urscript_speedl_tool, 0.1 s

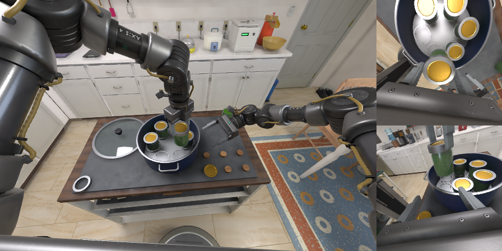R 99 505 398, -88 37 -31, -33 0 94, 91. L -32 426 385, 0 100 0, 70 0 72, 72. Camera 684, 0 73 68, 100 0 0

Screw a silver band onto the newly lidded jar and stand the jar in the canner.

speedl(in_tool([-0.059, -0.086, 0.032, -0.61, -0.25, 0.27]), a=5) # right
rq_move(43) # right
speedl(in_tool([0.064, -0.091, 0.000, 0.05, 0.01, -0.74]), a=5) # left
rq_move(110) # left
